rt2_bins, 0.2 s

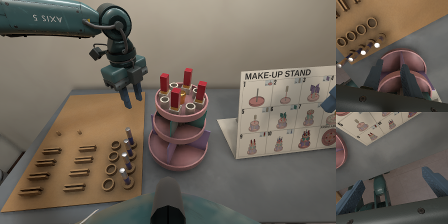R 302 -351 319, -1 -1 -100, -16 -99 1, 110. L 458 105 203, -3 -4 -100, 80 -60 0, 34. Base. Camera 111 0 499, 71 0 -70, 0 -100 0

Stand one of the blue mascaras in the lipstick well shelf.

0 128 128 128 128 128 128 0 112 142 105 133 124 122 183 128 128 128
